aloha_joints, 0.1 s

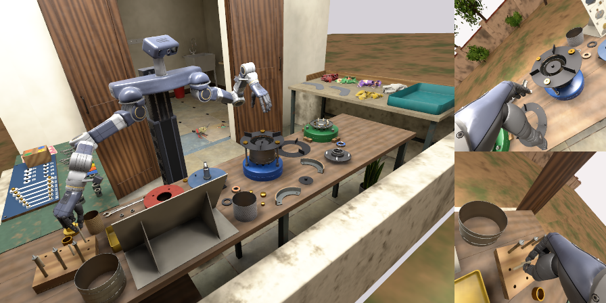R joints 72 78 -75 62 44 -72 50, 521 -628 154, 0 0 -100, 51 -86 0, 0, tips 15 38 125, 16 55 126, 7 44 67, -10 42 59, -22 40 53. L joints 90 72 -45 110 82 -101 3, 372 410 293, 0 0 -100, -100 9 0, 96, tips 15 12 123, 21 -106 124, 4 -106 125, -13 -107 122, -28 -104 102. Torso joints 565. Base. Camera 1437 -553 782, -74 49 -47, 59 80 -9
[1.574, 1.251, -0.784, 1.923, 1.430, -1.761, 0.058, 1.00, 0.015, 0.012, 0.123, 0.021, -0.106, 0.124, 0.004, -0.106, 0.125, -0.013, -0.107, 0.122, -0.028, -0.104, 0.102, 1.248, 1.359, -1.306, 1.085, 0.770, -1.263, 0.873, 0.00, 0.015, 0.038, 0.125, 0.016, 0.055, 0.126, 0.007, 0.044, 0.067, -0.010, 0.042, 0.059, -0.022, 0.040, 0.053, 0.565, 0.000, 0.000, 0.000]

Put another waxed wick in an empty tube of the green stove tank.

[1.575, 1.251, -0.784, 1.923, 1.430, -1.761, 0.058, 1.00, 0.015, 0.012, 0.123, 0.021, -0.106, 0.124, 0.004, -0.106, 0.125, -0.013, -0.107, 0.122, -0.028, -0.104, 0.102, 1.246, 1.380, -1.287, 1.088, 0.782, -1.289, 0.861, 0.01, 0.016, 0.045, 0.123, 0.017, 0.048, 0.124, 0.006, 0.044, 0.066, -0.010, 0.041, 0.060, -0.021, 0.040, 0.054, 0.565, 0.000, 0.000, 0.000]
